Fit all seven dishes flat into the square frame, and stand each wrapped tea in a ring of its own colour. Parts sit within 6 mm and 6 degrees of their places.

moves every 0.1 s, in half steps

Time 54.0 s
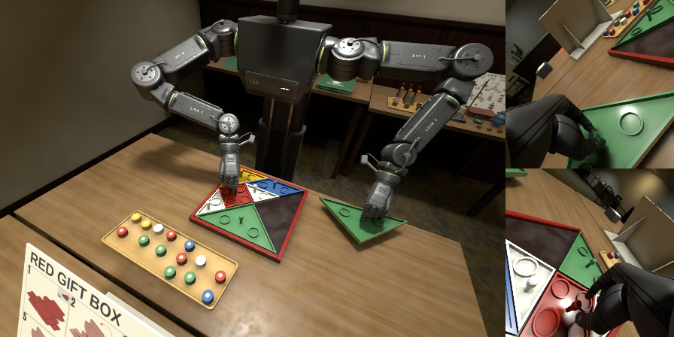C539 R492633388500600498512498401012t512523605i513557606m505537563r492534555l482532550e420567435 L593631362500600500556500583001t513471604i513450606m506463556r492467551l482467546e646534415

L404468512500570500500m500500498r500500498l500500498
L396484513500572500500
L395494512500572500500
L394498514499572502500m500499499r500499499l500499499
L395498516499574502500
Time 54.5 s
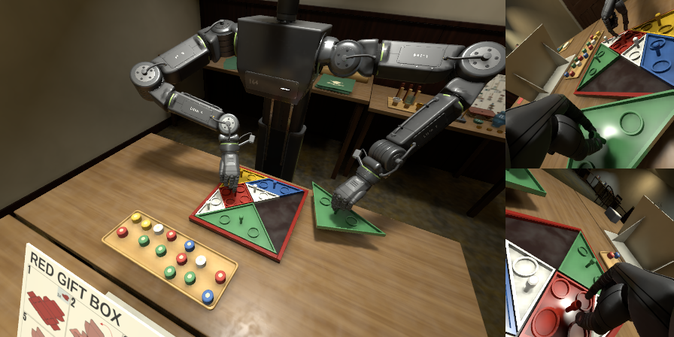C539 R492633388500600498512498401012t512523605i513557606m505537563r492534555l482532550e420567435 L571627364502600501591498541001t513471604i513450606m506463554r492467548l482467544e640533398

L394496518498574504500
L394494518500576504500e476636480
L392494517501576503500t501487496r499499499l500499500e457646473
L391496515499576502500e434642462
L394500514499574502500
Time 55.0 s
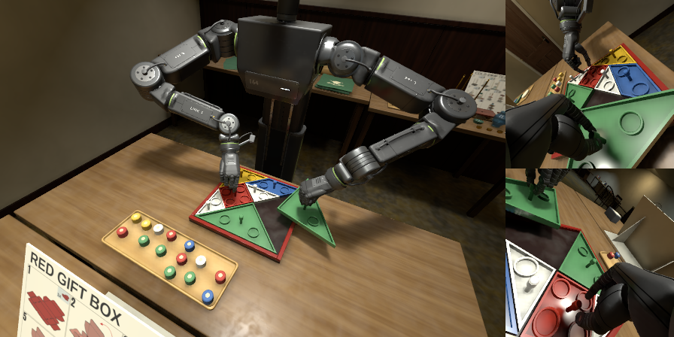C539 R492633388500600498512498401012t512523605i513557606m505537563r492534555l482532550e420567435 L549628368500600501600500490002t513471605i513451606m506462553r492465547l482466543e633562392

L405508514497568501500
L419514512498560499500e411576455
L444512511498544499500e430546465
L468508507500526500500e456524477
L487502505500512500500
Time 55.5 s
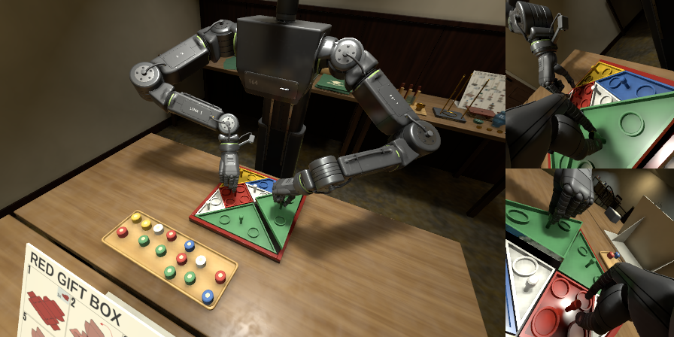C539 R492633388500600498512498401012t512523605i513557606m505537563r492534555l482532550e420567435 L531630370500600500584500446002t513471605i513451606m506462553r491465547l482465543e616578384

hold
hold
hold
hold
L498500504
